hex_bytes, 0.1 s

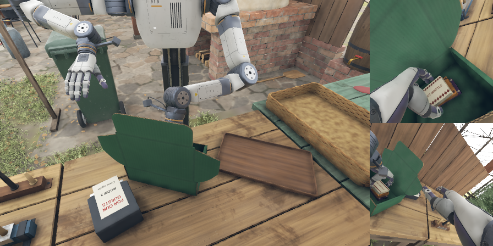R -325 364 576, 3 94 -34, 8 -34 -94, 41, tips 71 85 88, 26 136 104, 4 144 111, -17 129 112, -37 107 99. L -73 546 432, 1 100 0, 27 0 96, 72, tips 15 -3 125, 24 -90 125, 7 -90 125, -10 -40 66, -21 -39 60. Base. Camera 605, -1 66 75, 100 2 0

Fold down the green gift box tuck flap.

800800800800800800B1F8008008007FB80B7F47FC8137E68008008008008008008008008008008008003E0800800800800800800800800800800800800800800800800800800
